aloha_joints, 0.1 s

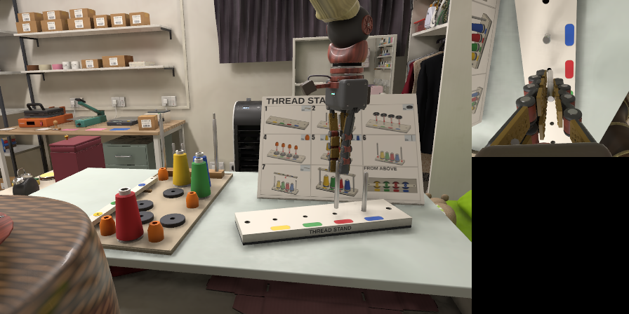R joints 41 35 24 71 0 50 31, 551 -448 940, 0 0 -100, -95 -32 0, 8. Torso joints 260. Base. Camera -169 -351 1142, 95 18 -25, 17 -98 -3
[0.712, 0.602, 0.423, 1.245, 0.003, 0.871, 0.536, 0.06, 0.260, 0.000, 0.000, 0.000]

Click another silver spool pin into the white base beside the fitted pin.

[0.709, 0.600, 0.423, 1.246, 0.004, 0.872, 0.539, 0.00, 0.260, 0.000, 0.000, 0.000]
